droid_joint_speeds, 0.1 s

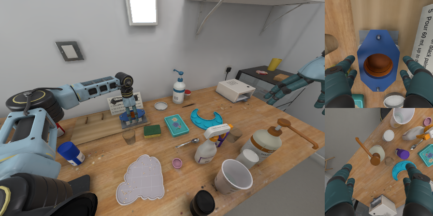R joints 122 31 -99 58 -71 110 118, 549 -244 312, 0 0 -100, 0 100 0, 112, tips 18 -66 131, 19 66 131, -19 66 131, -19 -66 131. L joints 100 63 -104 83 -85 85 64, 515 398 66, 0 0 -100, 70 71 0, 103, tips 18 59 131, 19 -59 131, -19 -59 131, -19 59 131. Torso joints 553. Base. Head 23 39. Camera 133 34 514, 71 30 -63, 39 -92 0

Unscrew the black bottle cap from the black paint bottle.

[0.00, 0.00, 0.00, 0.00, 0.00, 0.00, 0.00, 0.00, 0.000, 0.000, 0.000, 0.000, 0.000, 0.000, 0.000, 0.000, 0.000, 0.000, 0.000, 0.000, 0.13, 0.01, 0.07, 0.00, 0.03, 0.19, 0.00, 0.10, 0.000, 0.000, 0.000, 0.000, 0.000, 0.000, 0.000, 0.000, 0.000, 0.000, 0.000, 0.000, 0.000, 0.000, 0.000, 0.00, 0.00, 0.00]
